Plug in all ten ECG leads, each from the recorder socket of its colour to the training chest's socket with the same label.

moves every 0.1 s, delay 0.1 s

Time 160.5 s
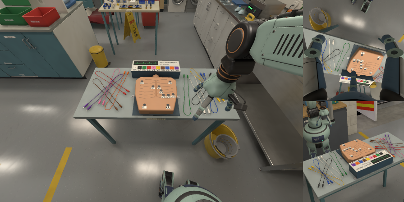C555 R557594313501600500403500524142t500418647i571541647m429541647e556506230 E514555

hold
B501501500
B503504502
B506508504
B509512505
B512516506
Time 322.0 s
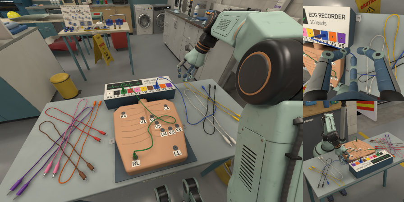C546 R546586380469595507592532477020t500482647i516509646m485509646e555525289 E487546

R520508500503517505500
R520508500503517505500
R520508500503517505500
R520509500503517505500
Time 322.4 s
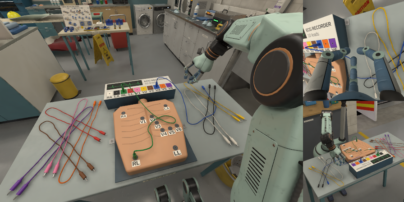C546 R555590380465592519580540456020t500482647i516509646m485509646e558522284 E487546

R519509500504516504500
R519509501504517504500
R518509501504517504500
R519510501505517504500
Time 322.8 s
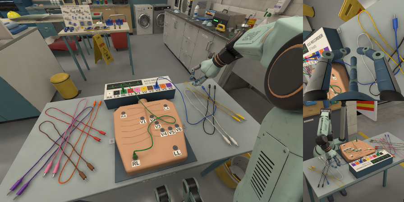C546 R563594381465587533564548440020t500482647i516509646m485509646e559519280 E487546

R519510500505517504500
R519510500505517503500
R518510500505517503500
R518510500505517502500
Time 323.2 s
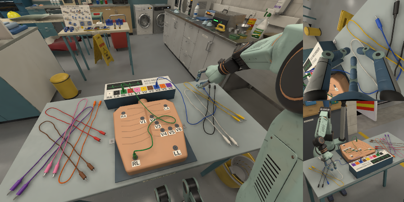C546 R571598382470582548544557430020t500482647i516509646m485509646e559517276 E487546

R519511500506517502500
R518511500506517502500
R517511500506517501500
R516511501505516501500
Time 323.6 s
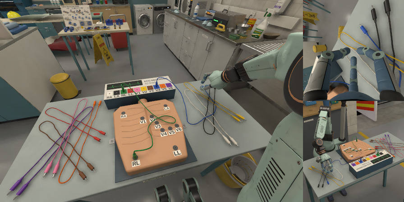C546 R580602382480577561523564427020t500482647i516509646m485509646e558516274 E487546

R514510500505514500500
R511510500504511500500
R509510500503508500500
R507509500501504500500
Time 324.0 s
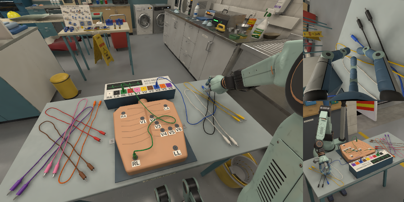C546 R586606383493572570507570429020t500482647i516509646m485509646e558516273 E487546

R503507500
R501504500
hold
hold
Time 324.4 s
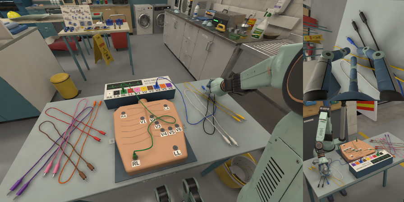C546 R588609383496571570504571429020t500482647i516509646m485509646e559516274 E487546

hold
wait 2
R500501508
R499502516
R499506522
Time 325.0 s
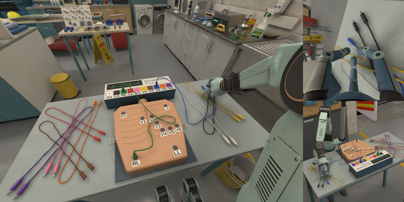C546 R588610385496571570504571429020t500482647i516509646m485509646e559517275 E487546

R499508524
R499511521501499500500
R499512517
R500511510
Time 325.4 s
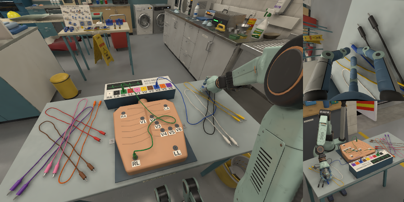C546 R588614394495571571505571429020t500482647i516509646m485509646e561521283 E487546

R500509505
R499506502
hold
Ri500502501m499502501
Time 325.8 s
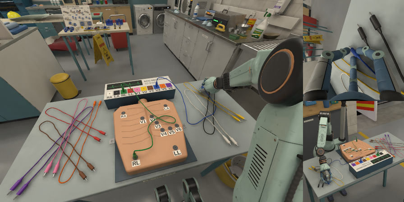C546 R588617397495570571505571430018t500482647i516507646m486508646e562523287 E487546

Rm498502501
Rm498502502
Ri500504502m497503502
Ri496499501m503499501
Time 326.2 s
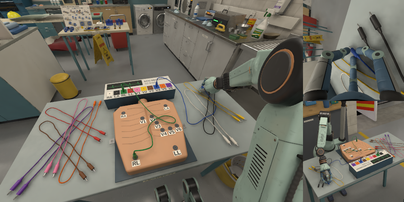C546 R588617397495570571505571430018t500482647i515507646m486507646e562523287 E487546

Ri490497497m509496497
hold
Ri494500498m507499497
Ri495501498
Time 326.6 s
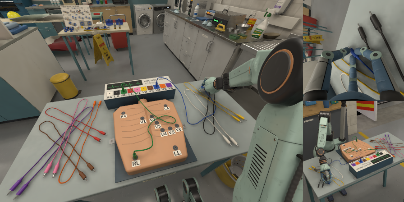C546 R588617397495570571505571430013t500482647i512504646m488505646e562523287 E487546

hold
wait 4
R501495500
R501491500
R500493500
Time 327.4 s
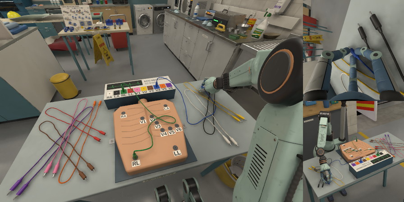C546 R588616396495570571505571430013t500482647i512505646m489505646e562523286 E487546

hold
Ri494499498
hold
Ri490496497m511495496
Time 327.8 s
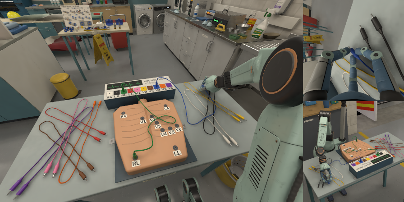C546 R588615396495570571505571430013t500482647i512506646m489505646e562523285 E487546

Ri481491490m518491491
Ri481492490m517492491
Ri482495490m516497492
Ri482498491m516501493
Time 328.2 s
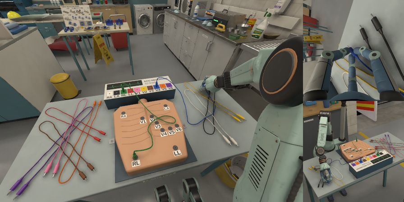C546 R588615397495570571505571430011t500482647i512501646m490499645e562523286 E487546

hold
Ri482497491
hold
hold
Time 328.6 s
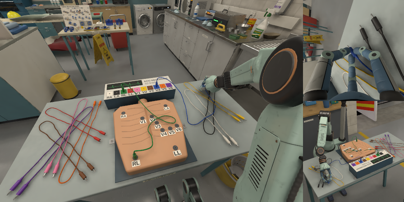C546 R588615397495570571505571430011t500482647i512502646m490500645e562523286 E487546

hold
R499493499
R497487498499499500500
R495484496497497500500
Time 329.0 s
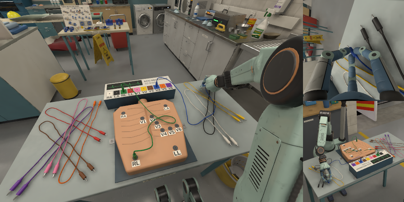C546 R587613396495571571505571430011t500482647i512502646m490500645e562522285 E487546

R492483494495494499500
R487482489491490499500
R483481485489487498500
R481482482488486497500
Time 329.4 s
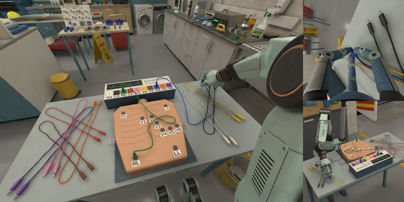C546 R583605392488577562514563424011t500482647i512502646m490500645e560520281 E487546

R479484481487486497500
R478485481487486496500
R478487481488485496500
R477488480488485496500
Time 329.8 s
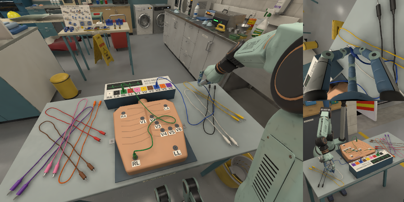C546 R573599383482588544534547419011t500482647i512502646m490500645e558518278 E487546

R477489480488486495500
R476490479488486494500
R476491479489486493500
R475491479490485493500
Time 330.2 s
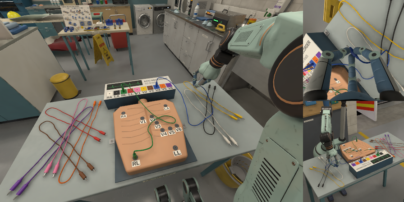C546 R564594373483596524555529421011t500482647i512502646m490500645e555517276 E487546

R475491480490485493500
R475492479490486492500
R475493479490486491500
R475494478491486491500
